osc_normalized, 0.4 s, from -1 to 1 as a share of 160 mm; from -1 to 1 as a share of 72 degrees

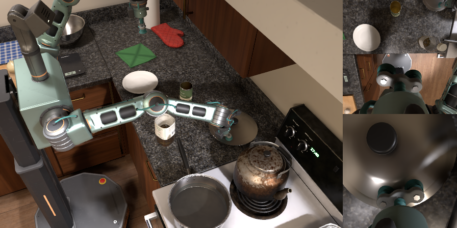R 754 -293 27, 28 16 -95, 48 -88 -1, 40. L 488 29 476, 4 -7 -100, -25 -97 5, 40. Camera 142 -1113 1192, 27 64 -72, 92 -38 0

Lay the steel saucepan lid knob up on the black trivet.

[-0.045, -0.021, 0.182, 0.028, -0.003, -0.063, -1.00, 0.000, 0.000, 0.000, 0.000, 0.000, 0.000, -1.00]
